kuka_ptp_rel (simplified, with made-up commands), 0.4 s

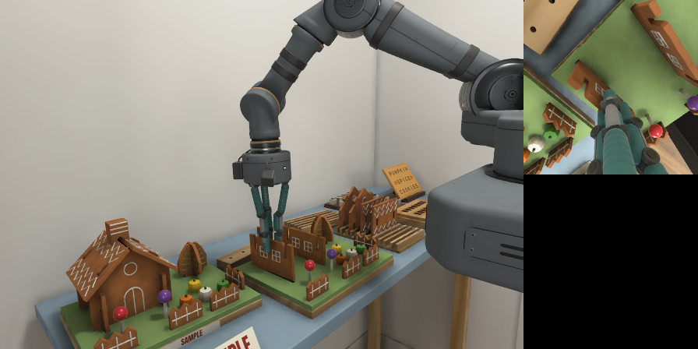R joints 52 -80 49 92 -9 47 14, 505 78 88, -5 1 -100, 0 -100 -1, 13. Torso joints 855. Base. Camera -9 572 381, 72 -66 -19, -68 -73 -4

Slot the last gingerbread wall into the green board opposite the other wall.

PTP_REL {A1 1.11, A2 -2.04, A3 0.20, A4 1.10, A5 -0.88, A6 -3.39, A7 3.30}
GRIP(8.1)
